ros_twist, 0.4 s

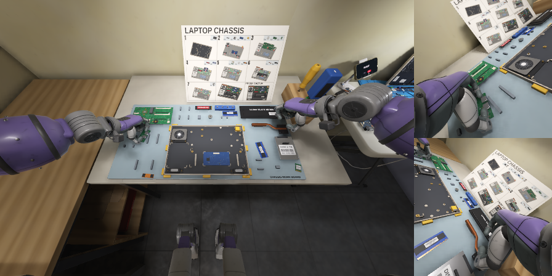R 471 -290 85, 0 0 -100, 87 50 0, 16, tips 17 25 107, 17 69 108, 6 43 74, -10 40 66. L 465 264 8, -3 -12 -99, -96 28 0, 15, tips 17 -24 106, 18 -66 107, 6 -44 71, -10 -41 63. Base. Head 0 60. Camera 161 0 511, 50 0 -87, 0 -100 0

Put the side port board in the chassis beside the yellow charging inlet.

right_twist: {linear: {x: 0.000, y: 0.000, z: 0.000}, angular: {x: 0.00, y: 0.00, z: 0.00}}
right_gripper: {position: 0.016}
right_thumb: {thumb_x: 0.000, thumb_y: 0.000, thumb_z: 0.000}
right_index: {index_x: 0.000, index_y: 0.000, index_z: 0.000}
right_middle: {middle_x: 0.000, middle_y: 0.000, middle_z: 0.000}
right_ring: {ring_x: 0.000, ring_y: 0.000, ring_z: 0.000}
left_twist: {linear: {x: -0.001, y: 0.001, z: 0.019}, angular: {x: 0.00, y: 0.00, z: 0.00}}
left_gripper: {position: 0.000}
left_thumb: {thumb_x: -0.001, thumb_y: -0.008, thumb_z: -0.002}
left_index: {index_x: -0.001, index_y: 0.006, index_z: 0.000}
left_middle: {middle_x: 0.000, middle_y: 0.000, middle_z: -0.007}
left_ring: {ring_x: 0.000, ring_y: -0.003, ring_z: -0.008}
cmd_vel: {linear: {x: 0.000, y: 0.000}, angular: {z: 0.000}}
head: {pan: 0.00, tilt: 0.00}
